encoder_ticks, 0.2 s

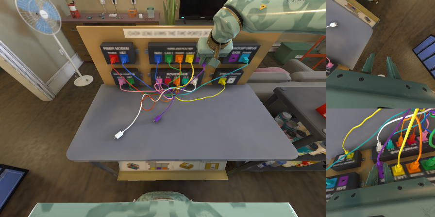R joints 124 33 -115 92 -116 74 -140, 629 -181 214, 51 0 -86, 0 100 0, 16. L joints 86 116 -55 138 -114 114 -172, 268 451 233, 20 7 -98, -35 94 0, 34. Torso joints 307. Base. Head 0 51. Camera 154 0 477, 63 0 -78, 0 -100 0
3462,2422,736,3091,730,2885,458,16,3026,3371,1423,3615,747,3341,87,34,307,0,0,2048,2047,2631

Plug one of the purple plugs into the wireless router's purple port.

3457,2416,737,3078,733,2884,452,0,3025,3370,1423,3615,747,3341,87,34,307,0,0,2048,2049,2630
